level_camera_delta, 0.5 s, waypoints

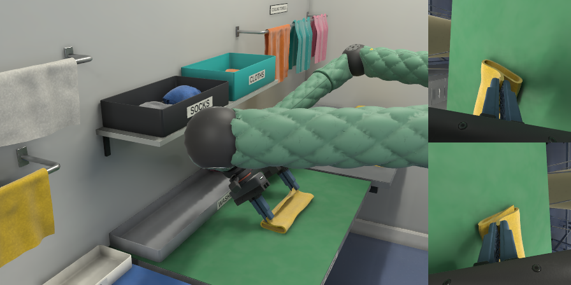R 260 649 1332, 56 77 -31, 67 -64 -37, 4. L 150 649 1140, 56 77 -30, -68 64 37, 4. Base. Camera 684, 0 34 94, 100 1 0

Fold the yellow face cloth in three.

R500500500500500500522 L501499500500500500522 B500500500
